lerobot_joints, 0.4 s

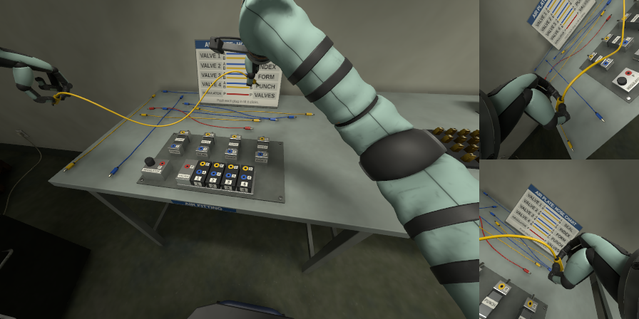R joints 102 18 -36 73 67 -114 98, 648 59 255, 27 16 -95, 96 -6 26, 3, tips 15 28 90, 16 49 91, 5 38 53. L joints 69 101 -27 83 133 -108 37, 492 499 254, -12 3 -99, -99 9 13, 3, tips 15 -28 90, 15 -48 92, 5 -38 52. Torso joints 166. Base. Head 9 33. Camera 197 17 421, 68 12 -72, 14 -99 -3
{"right_j1.pos": 101.7, "right_j2.pos": 17.9, "right_j3.pos": -35.9, "right_j4.pos": 73.2, "right_j5.pos": 67.3, "right_j6.pos": -114.2, "right_j7.pos": 97.9, "right_grip.pos": 4, "right_thumb_x.pos": 14.7, "right_thumb_y.pos": 27.6, "right_thumb_z.pos": 90.0, "right_index_x.pos": 15.5, "right_index_y.pos": 48.6, "right_index_z.pos": 91.1, "right_middle_x.pos": 5.3, "right_middle_y.pos": 37.5, "right_middle_z.pos": 53.2, "left_j1.pos": 69.4, "left_j2.pos": 101.4, "left_j3.pos": -26.7, "left_j4.pos": 83.2, "left_j5.pos": 133.4, "left_j6.pos": -108.0, "left_j7.pos": 36.8, "left_grip.pos": 3, "left_thumb_x.pos": 14.6, "left_thumb_y.pos": -27.7, "left_thumb_z.pos": 90.1, "left_index_x.pos": 15.3, "left_index_y.pos": -48.5, "left_index_z.pos": 91.8, "left_middle_x.pos": 5.3, "left_middle_y.pos": -37.6, "left_middle_z.pos": 52.0, "t1.pos": 165.9, "forward.pos": 0.0, "left.pos": 0.0, "turn_left.pos": 0.0, "pan.pos": 8.5, "tilt.pos": 33.3}

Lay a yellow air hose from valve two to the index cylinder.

{"right_j1.pos": 102.0, "right_j2.pos": 17.4, "right_j3.pos": -36.2, "right_j4.pos": 71.2, "right_j5.pos": 66.5, "right_j6.pos": -112.5, "right_j7.pos": 96.5, "right_grip.pos": 0, "right_thumb_x.pos": 15.4, "right_thumb_y.pos": 34.1, "right_thumb_z.pos": 86.9, "right_index_x.pos": 16.3, "right_index_y.pos": 42.8, "right_index_z.pos": 87.9, "right_middle_x.pos": 5.3, "right_middle_y.pos": 37.5, "right_middle_z.pos": 53.1, "left_j1.pos": 70.1, "left_j2.pos": 99.8, "left_j3.pos": -27.0, "left_j4.pos": 81.7, "left_j5.pos": 132.5, "left_j6.pos": -108.7, "left_j7.pos": 36.6, "left_grip.pos": 0, "left_thumb_x.pos": 15.3, "left_thumb_y.pos": -33.1, "left_thumb_z.pos": 87.9, "left_index_x.pos": 16.3, "left_index_y.pos": -43.0, "left_index_z.pos": 88.7, "left_middle_x.pos": 5.2, "left_middle_y.pos": -37.7, "left_middle_z.pos": 52.4, "t1.pos": 165.8, "forward.pos": -62.6, "left.pos": -29.9, "turn_left.pos": 5.5, "pan.pos": 8.5, "tilt.pos": 33.3}
